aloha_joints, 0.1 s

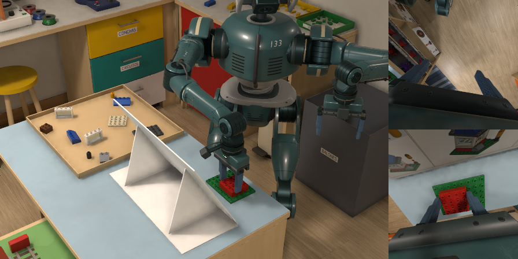R joints 93 5 -97 52 -83 87 92, 579 -29 38, 0 0 -100, -70 -71 0, 62. L joints 109 65 -94 115 -77 98 -129, 393 282 132, 0 0 -100, 0 100 0, 110. Torso joints 270. Base. Camera 1854 100 1079, -82 -15 -55, -18 98 0
[1.906, 1.130, -1.647, 2.013, -1.344, 1.714, -2.246, 1.00, 1.628, 0.083, -1.691, 0.911, -1.455, 1.515, 1.602, 0.56, 0.270, 0.000, 0.000, 0.000]

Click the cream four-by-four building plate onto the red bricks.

[1.905, 1.130, -1.648, 2.014, -1.345, 1.713, -2.245, 1.00, 1.670, 0.130, -1.674, 0.991, -1.439, 1.550, 1.600, 0.56, 0.270, 0.000, 0.000, 0.000]
